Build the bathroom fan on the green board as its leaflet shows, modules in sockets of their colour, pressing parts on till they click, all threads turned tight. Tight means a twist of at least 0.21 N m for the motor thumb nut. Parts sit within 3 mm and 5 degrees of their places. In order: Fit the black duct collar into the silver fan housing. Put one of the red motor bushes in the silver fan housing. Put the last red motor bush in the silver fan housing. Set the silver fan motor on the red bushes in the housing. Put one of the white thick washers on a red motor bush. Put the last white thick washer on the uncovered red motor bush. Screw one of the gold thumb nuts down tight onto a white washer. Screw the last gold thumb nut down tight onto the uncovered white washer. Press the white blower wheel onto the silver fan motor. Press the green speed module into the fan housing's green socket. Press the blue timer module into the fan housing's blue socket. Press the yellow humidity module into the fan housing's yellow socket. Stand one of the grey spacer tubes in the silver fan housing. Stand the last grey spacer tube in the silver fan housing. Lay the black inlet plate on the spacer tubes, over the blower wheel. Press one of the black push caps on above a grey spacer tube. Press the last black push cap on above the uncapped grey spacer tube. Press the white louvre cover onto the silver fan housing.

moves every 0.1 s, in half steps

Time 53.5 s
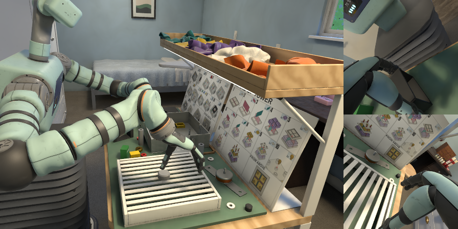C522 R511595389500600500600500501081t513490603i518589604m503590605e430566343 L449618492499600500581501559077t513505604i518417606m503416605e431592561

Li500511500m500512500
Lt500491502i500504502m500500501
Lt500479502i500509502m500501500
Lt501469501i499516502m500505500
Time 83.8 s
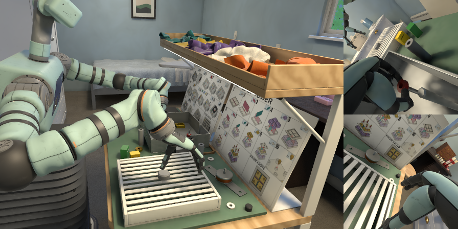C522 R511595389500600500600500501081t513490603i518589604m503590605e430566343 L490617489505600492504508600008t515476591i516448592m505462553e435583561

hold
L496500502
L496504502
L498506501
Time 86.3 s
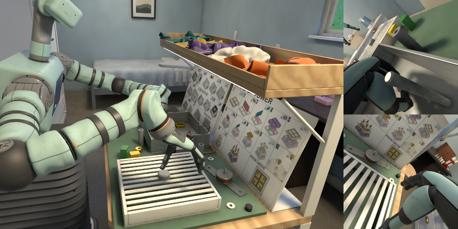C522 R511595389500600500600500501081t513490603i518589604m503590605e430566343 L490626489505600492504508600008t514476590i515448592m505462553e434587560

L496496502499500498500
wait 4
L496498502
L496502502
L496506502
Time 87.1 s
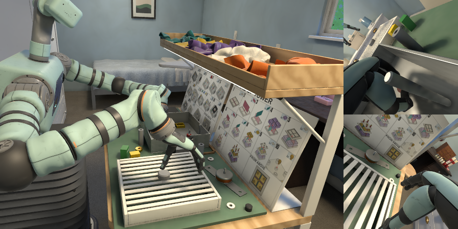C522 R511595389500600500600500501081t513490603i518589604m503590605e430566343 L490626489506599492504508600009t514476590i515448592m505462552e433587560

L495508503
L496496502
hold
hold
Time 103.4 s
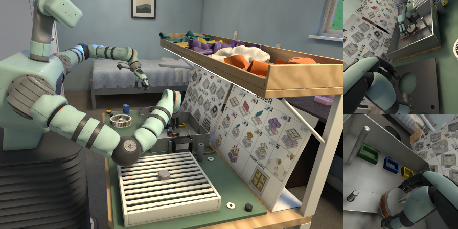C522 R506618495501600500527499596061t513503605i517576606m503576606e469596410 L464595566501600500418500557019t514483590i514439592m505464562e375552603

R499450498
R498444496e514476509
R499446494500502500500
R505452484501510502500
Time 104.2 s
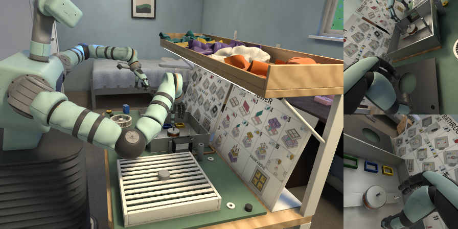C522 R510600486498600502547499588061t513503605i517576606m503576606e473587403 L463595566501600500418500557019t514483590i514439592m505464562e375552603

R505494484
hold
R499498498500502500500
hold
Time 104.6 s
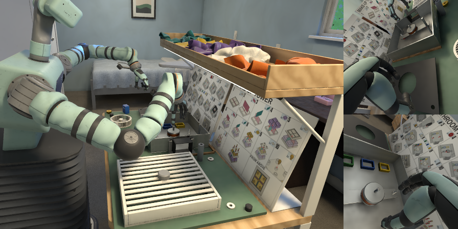C522 R511600484497600502551500586061t513503605i517576606m503576606e473586402 L464595567501600500417500557019t514483590i514439592m505464562e375552603

R498496496
hold
Rt500498500i499503500m500491498
Rt500493500i498508500m500477488
Rt500489500i496511499m501464470
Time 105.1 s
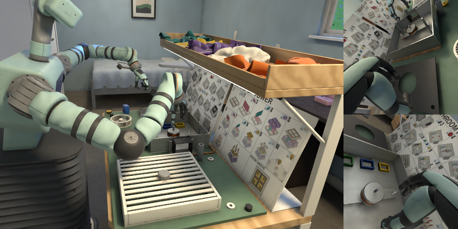C522 R511600484497600502551500586060t512500605i517580606m503565602e473586402 L464595566501600500418500557019t514483590i514439592m505464562e375552603

Rt500489499i496509498m502473465
Rm501485473
Ri499502499
Rm500498494
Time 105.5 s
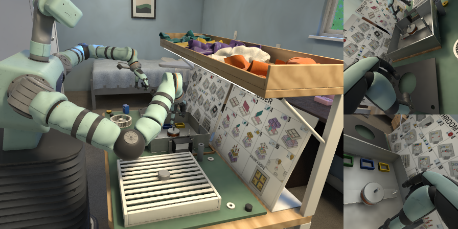C522 R511600484497600502551500586060t512490603i513588604m505537567e473586402 L464595566501600500418500557019t514483590i514439592m505464562e375552603

Rm500500496
hold
hold
hold
R508496476501514502500t500508501i500492501
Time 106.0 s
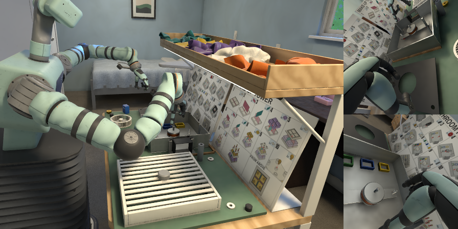C522 R511600484497600502551500586061t512489603i513589604m505537563e473586402 L464595566501600500418500557019t514483590i514439592m505464562e375552603

R518496452502532504500t501511498i500485493
R527498430505548506500t500514492i500484488
R534498414508558507500t500513487i500489488e483504446
R536496409508562507500t500510489i501491493e480502445
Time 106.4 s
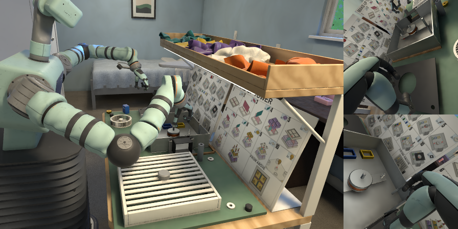C522 R517600470494600508577500564036t513505597i513570594m505537563e470586391 L463595566501600500418500557019t514483590i514439592m505464562e375552603

R537496406507564505500t500511494i500497498e481496447
R537498406509566504500t500506497i500497499
R535498407511566503500i500497500
R535496407510564502500i500497499
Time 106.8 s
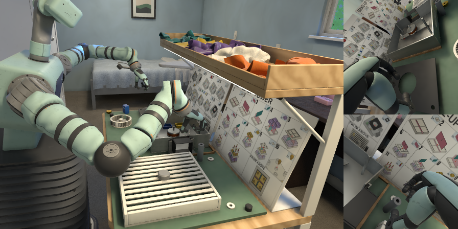C522 R525600450497598518598500520024t513515590i513565591m505537563e465585379 L464595566501600500418500557019t514483590i514439592m505464562e375552603

R535498407509564500500t500507499i501492498m501500498
R535498407508564498500t500501500i500499500m501500500
R536498409508564498500t501505499i501493499m500500499
R536496409510566497500t501498500i500503501m500500501
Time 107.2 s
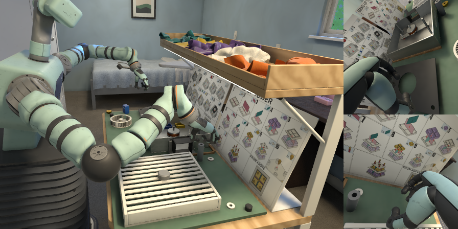C522 R533600430507597524596500471018t513518590i514560591m505537562e461582371 L463595566501600500417500557019t514483590i514439592m505464562e375552603

R533498408509566495500
R533500408508566494500t500497501i499504501
R534502410507566492500
R534508410505566493500
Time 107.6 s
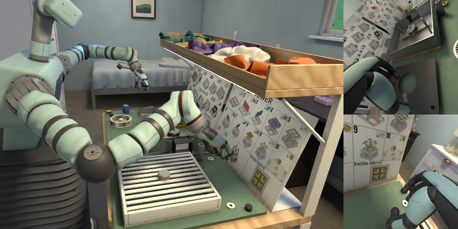C522 R541600410524594524570500429021t514516590i514563591m505537563e460581368 L464595566501600500417500557019t514483590i514439592m505464562e375552603

R534520413505564493500
R531544421503558492500
R527564434501550493500
R515566460502532495500
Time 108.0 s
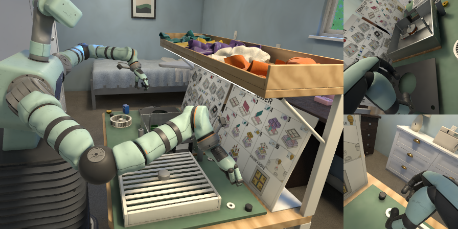C522 R548607394536592515537501407021t514516591i514563592m505537563e461584371 L464595566501600500417500557019t514483590i514439592m505464562e375552603

R505556484500514496500
R499532494
hold
hold
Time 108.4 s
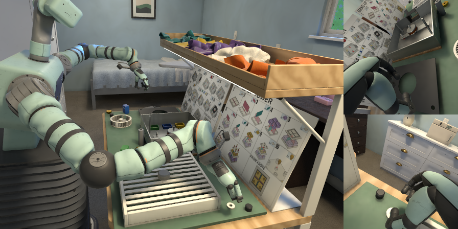C522 R550617389539591511527500404021t514516591i514563592m505537563e460587372 L464595566501600500418500557019t514483590i514439592m505464562e375552603

hold
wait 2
R496496502
hold
R498498501
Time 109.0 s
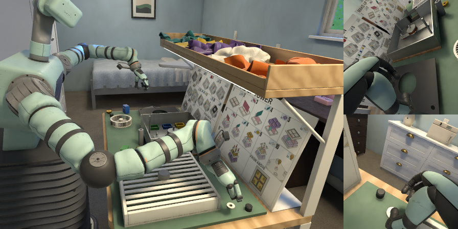C522 R550617390539591511527500404021t514516591i514563592m505537563e460587372 L464595566501600500418500557019t514483590i514439592m505464562e375552603

R498498501
hold
hold
R498522501
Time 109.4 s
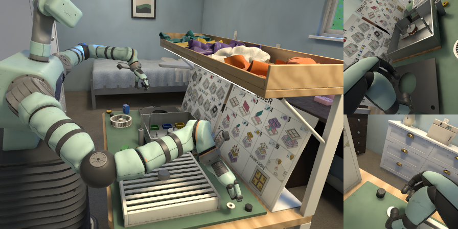C522 R550618390540591511527500404021t514516591i514563592m505537563e460587372 L464595566501600500418500557019t514483590i514439592m505464562e375552603

R497546504
R498552501
R498544501
R497526499
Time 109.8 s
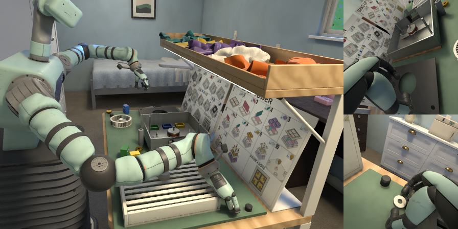C522 R550629391539591511527500404021t514516590i514563591m505537563e459591374 L464595566500600500417500557019t514483590i514439592m505464562e375552603

hold
hold
hold
Rt499503500i500497500
Rt500505500i501495500
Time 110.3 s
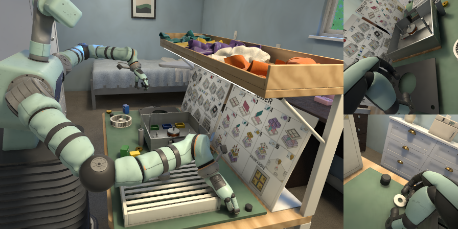C522 R550629390540591511527500404020t514517590i514561591m505537563e459592374 L463595566501600500417500557019t514483590i514439592m505464562e375552603

hold
Ri501495500
Rt500503500i500495500
hold
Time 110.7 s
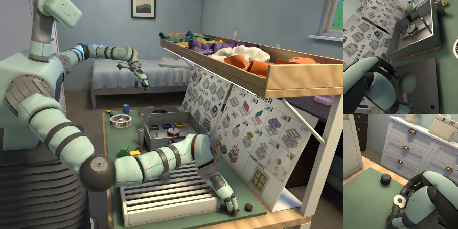C522 R550629391539591511527500404013t515521590i515555591m505537563e459592374 L463595566501600500417500557019t514483590i514439592m505464562e375552603

Rt500503500i501495500
Rt500503500i501495500
Rt499500500i500499500
Rt499502499i500498499m500500499
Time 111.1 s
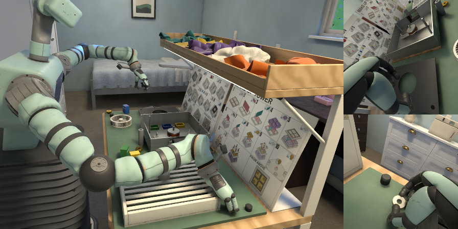C522 R550629391539591511527500404011t515521590i515553592m505537563e459592374 L463595566501600500418500557019t514483590i514439592m505464562e375552603

Rt499504498i500496497m500500497
Rt500505498
Rt500506498i501493497m500500497
Rm500500497
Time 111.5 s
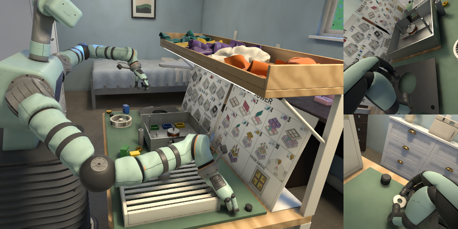C522 R550629391539591511527500404010t515523590i515554591m506537559e459592374 L463595566501600500418500557019t514483590i514439592m505464562e375552603

hold
Rm500500497
hold
hold
R498494501m500500498
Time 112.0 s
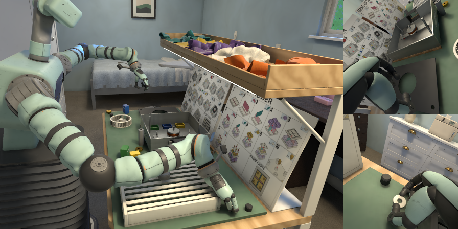C522 R550629391539591511527500404010t515523590i515553592m506537556e459592374 L463595566501600500417500557019t514483590i514439592m505464562e375552603

R498484501
R498462501t499504498i501494497m500500498
R497440506500498500500t499502499i501495499m500501498
R491420522500496500500i501496499m500501500
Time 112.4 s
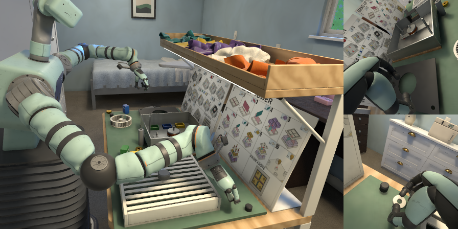C522 R549620392539591512529500404010t515523591i515553592m506538553e460590374 L464595566501600500418500557019t514483590i514439592m505464562e375552603

R486410543500492500500t500501499m500500502e518474509
R482418566500486500500t500502499i501495498
R479432585498482501500t500503498m500500501
R476448598501480502500t500504498i500494497m500500499
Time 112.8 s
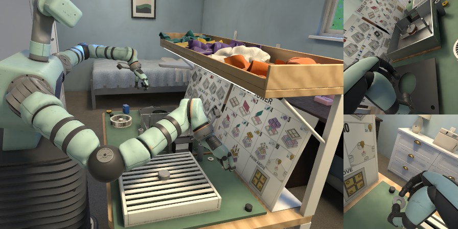C522 R546604408538591515539499408010t515523591i515553592m506537555e463586377 L463595566500600500417500556019t514483590i514439592m505464562e375552603

R475460603501478502500m500500498
R473472604500478500500t500505498i501493497e522502547
R472480607500478500500i501494497e521502550
R472484607500476500500t500504498e520504555
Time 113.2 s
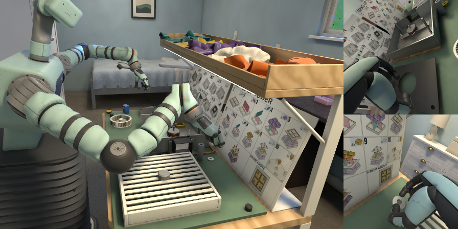C522 R541599432534591521554499416010t515523591i515553592m506537553e468587387 L464595566500600500418500557019t514483590i514439592m505464562e375552603

R472490607501476502500t500503498i501495498e519504558
R472494607503478501500t500502498i501496498m500500501
R472496607502478499500
R473496609500476500500m500500502
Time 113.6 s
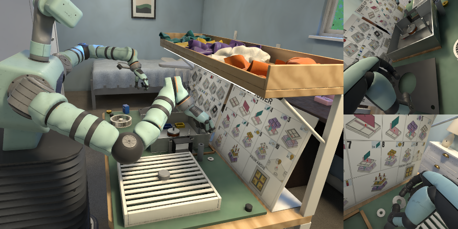C522 R535598456530591527568499426010t515523591i515553592m506537554e472588400 L464595566500600500418500557019t514483590i514439592m505464562e375552603

R472498607500476500500
R471502605502476499500t500503498i500495498
R473508604502478499500t500504498m500500499e505492561
R473516604503478501500i501494497m500500498e503490562
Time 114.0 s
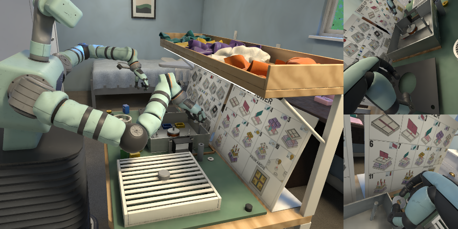C522 R530600480525592531579499439010t515523591i515553592m506537555e474588414 L463595567501600500417500556019t514483590i514439592m505464562e375552603

R476526601503478501500t500505498i501493497e497496560
R478546588502480499500t500505497e493504551
R481560571502484499500e491510539
R487560540502490499500
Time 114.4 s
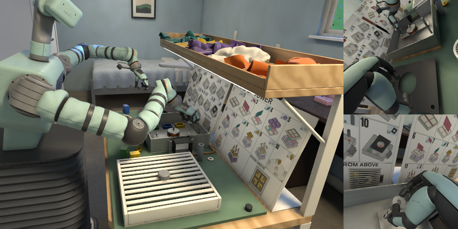C522 R526611499520592535587500450010t515523591i515553592m506537553e472588426 L463595567501600500417500557019t514483590i514439592m505464562e375552603

R494552514502494499500
R496530502t500504498i501494497m500501499
Rt500502498i501496498
Rm500500501
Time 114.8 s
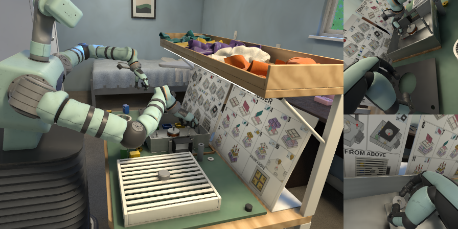C522 R525617500520591535588500452010t515523591i515553592m506538553e471591426 L463595566501600500418500557019t514483590i514439592m505464562e375552603

Rm500499502
Rt500501499m500499503
hold
R500496496
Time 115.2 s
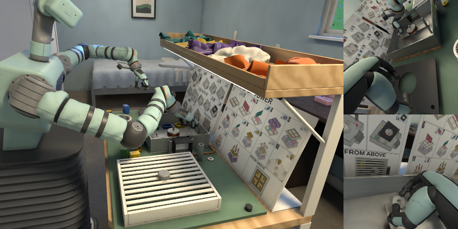C522 R525617500520591536587500452010t515523591i515553592m506537556e471591426 L463595567501600500417500556019t514483590i514439592m505464562e375552603

R499496494
hold
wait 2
R499498498
R500498500
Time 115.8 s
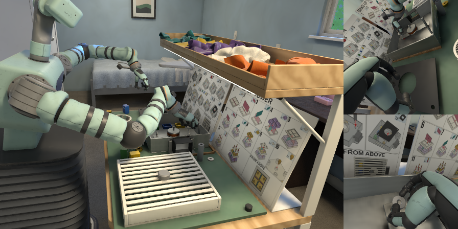C522 R526617500520591536587500452010t515523591i515553592m506537556e471591426 L463595567501600500418500557019t514483590i514439592m505464562e375552603

R500500500
R499504498
R498506496
R499508498
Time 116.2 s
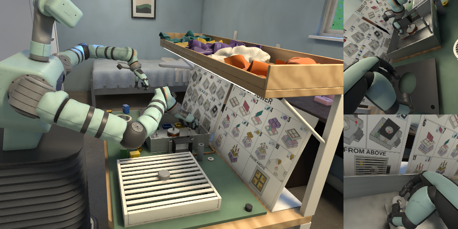C522 R526618500520591535588500452010t515523591i515553592m506537556e471591426 L463595567501600500418500557019t514483590i514439592m505464562e375552603

R497508499
R496506497
R498506496
R499508498
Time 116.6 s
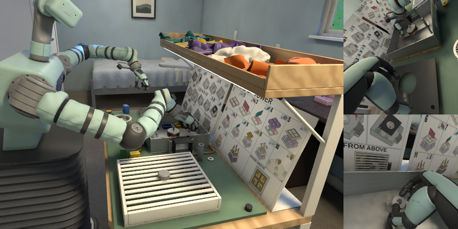C522 R526621500520591536588500452010t515523591i515553592m506537556e470592426 L464595566501600500418500557019t514483590i514439592m505464562e375552603

R499508498
R498508496
R498506496
R498506496
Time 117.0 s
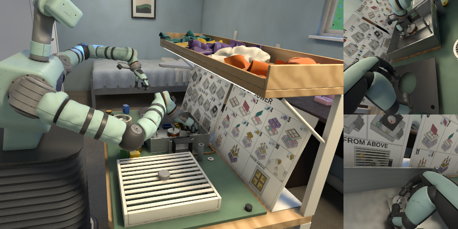C522 R526623500520591536587500452010t515523591i515553592m506537556e470593426 L463595567501600500417500557019t514483590i514439592m505464562e375552603

R497506499
hold
hold
hold
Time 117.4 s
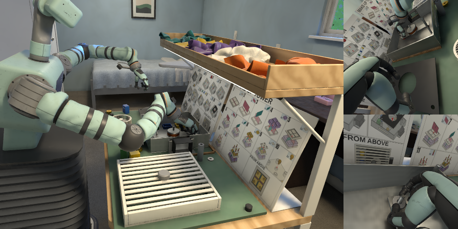C522 R526624500520591536587500452010t515523591i515553592m506537556e470593426 L463595567501600500418500557019t514483590i514439592m505464562e375552603

R498496496i500498499
Rt499500500i500499500
Rt500499500i500501500
Rt500498500i500502500
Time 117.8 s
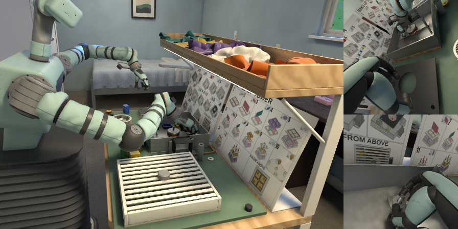C522 R526624500520591536587500452010t515522591i515553592m506537556e470593426 L464595567501600500418500557019t514483590i514439592m505464562e375552603

Rt500497500i500503500
Rt499493500i499508500m500500503
Rt499495500i499508500m500499504
Rm500500505
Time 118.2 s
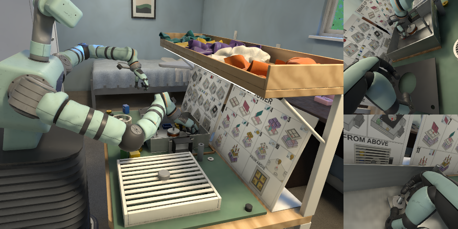C522 R526624500520591536587500452019t514517591i514560592m506537558e470593426 L463595567501600500418500557019t514483590i514439592m505464562e375552603

hold
Rm500500502
Rm500500502
R499496498
R499494498
R499492498
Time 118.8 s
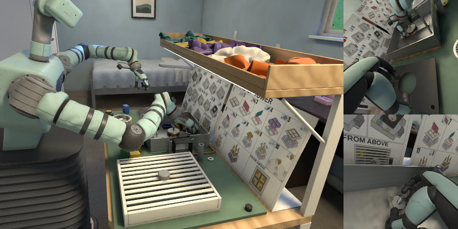C522 R526624500520591536587500452021t514516591i514563592m506537563e470593426 L463595567501600500417500557019t514483590i514439592m505464562e375552603

R498478496
R498456496e510480502
R500430491500494500500
R505406479500486500500
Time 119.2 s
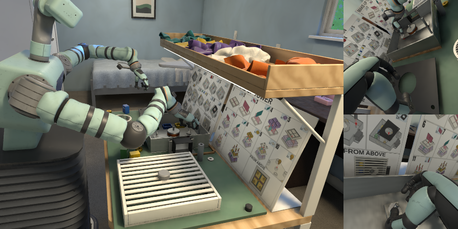C522 R526615500520591536588500453021t514516591i514563592m506537563e472590425 L464595567501600500418500557019t514483590i514439592m505464562e375552603

R513400464499474503500
R521406444498458501500
R527426430500446500500
R531450421501440502500
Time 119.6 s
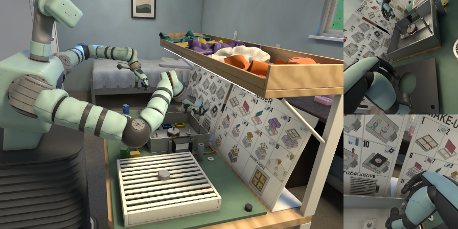C522 R530596489508592539598500481021t514516591i514563592m506537563e476582411 L463595567501600500418500557019t514483590i514439592m505464562e375552603

R533472415501436502500
R533486415501434502500
R534496417500434500500
R534502417502436499500
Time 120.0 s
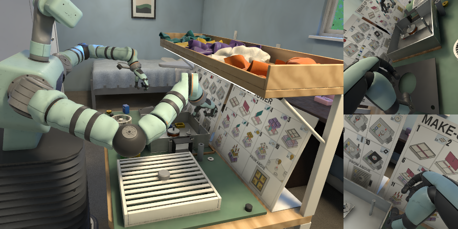C522 R536593471488592538596501529021t514516591i514563592m506537563e474580395 L463595566501600500417500556019t514483590i514439592m505464562e375552603

R533516420503436501500
R533536420500438500500
R524560438500450500500
R511586465500470500500
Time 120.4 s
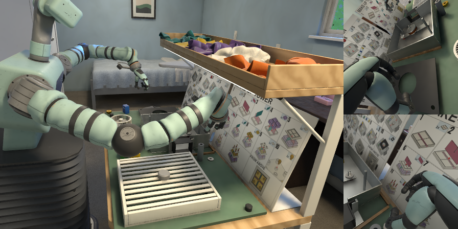C522 R543601455472591530574501567021t514516591i514563592m506537563e474580396 L464595566501600500417500556019t514483590i514439592m505464562e375552603

R503588485499486498500
R499570494
R496544497
hold
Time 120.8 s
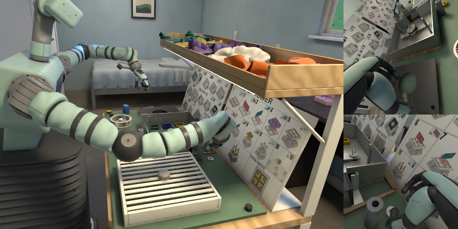C522 R543617453470591528569500572021t514516591i514563592m506537563e473585398 L464595566501600500418500557019t514483590i514439592m505464562e375552603

R497500499
hold
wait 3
R496496500
hold
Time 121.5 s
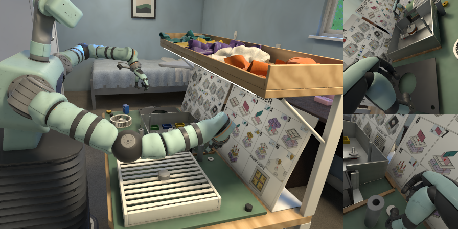C522 R543617453471591528570500572021t514516591i514563592m506537563e473586398 L464595566501600500418500557019t514483590i514439592m505464562e375552603

hold
R497496499
hold
R497500499
R496522500
R495544503
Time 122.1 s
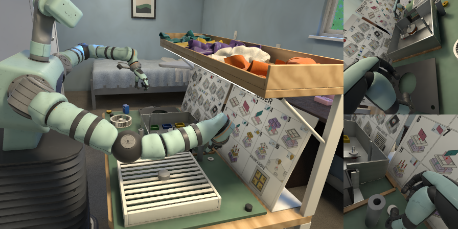C522 R543620453471591528570500572021t514516591i514563592m506537563e472587399 L463595566501600500417500557019t514483590i514439592m505464562e375552603

R496552502
R497544499
R496524497
R496506497
